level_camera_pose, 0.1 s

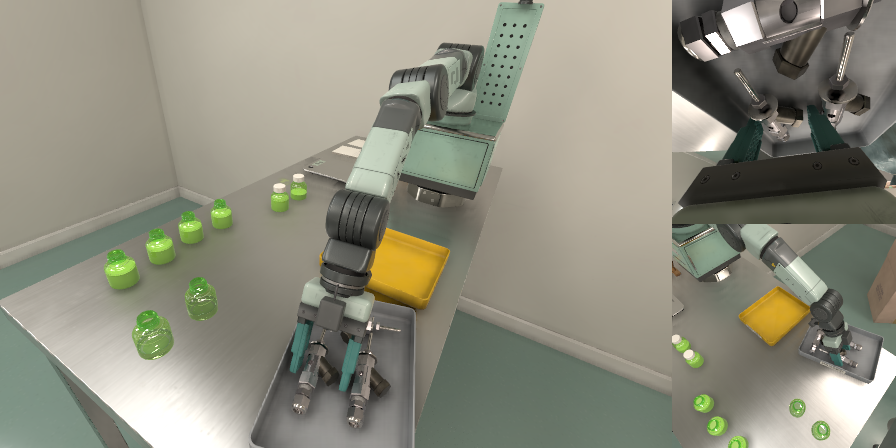R 7 414 280, -17 88 -43, 95 4 -31, 63. Camera 439, 3 52 86, 100 -7 0
R502604320483588457595504469063

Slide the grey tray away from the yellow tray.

R502601321
